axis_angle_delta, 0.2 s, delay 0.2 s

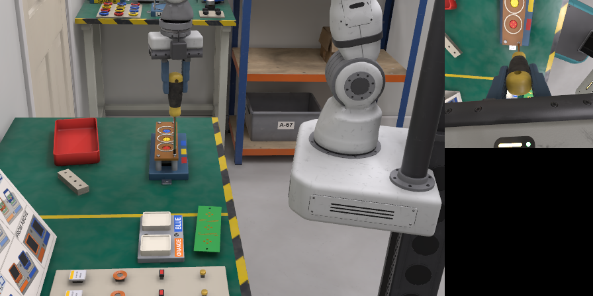R 447 73 231, 1 0 -100, -90 -43 -1, 31. Base. Camera 135 1241 691, 15 -88 -45, -98 -19 4

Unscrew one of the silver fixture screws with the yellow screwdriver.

position: -0.1 -0.1 -0.2; rotation: -0.01 0.00 1.00 53.4; gripper: 0.0
base: 0.0 0.0 0.0
